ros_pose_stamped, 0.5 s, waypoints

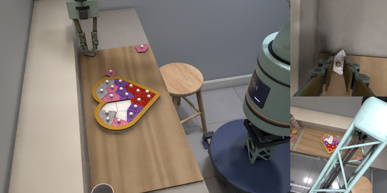R 784 -362 44, 0 1 -100, -100 6 0, 24. Base. Camera 772 752 783, -15 -70 -70, -98 22 -1
pose: {position: {x: 0.7835, y: -0.3617, z: 0.0444}, orientation: {x: -0.684, y: 0.729, z: 0.003, w: 0.001}}
gripper: {position: 0.0240}
base: {forward: 0.0000, left: 0.0000, turn_left: 0.000}

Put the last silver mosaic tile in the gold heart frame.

pose: {position: {x: 0.7838, y: -0.3610, z: 0.0441}, orientation: {x: -0.684, y: 0.729, z: 0.001, w: 0.001}}
gripper: {position: 0.0000}
base: {forward: 0.0000, left: 0.0002, turn_left: 0.000}
